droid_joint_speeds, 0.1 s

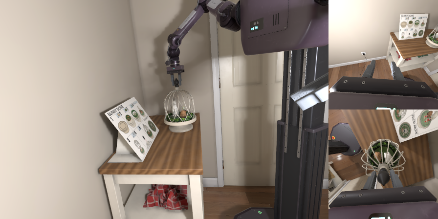R joints 18 126 -62 108 -42 22 -128, 228 -595 321, 0 0 -100, 64 -77 0, 39. L joints 13 117 -61 130 11 20 -112, 387 288 357, 54 -62 -57, -75 -66 0, 44. Torso joints 929. Base. Camera 746 500 448, -34 -91 -24, -92 37 -12

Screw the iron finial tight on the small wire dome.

[-0.01, 0.01, 0.01, 0.02, 0.00, -0.01, -0.07, 1.00, 0.00, 0.00, -0.01, 0.00, 0.01, 0.01, 0.00, 0.60, 0.000, 0.000, 0.000, 0.00]
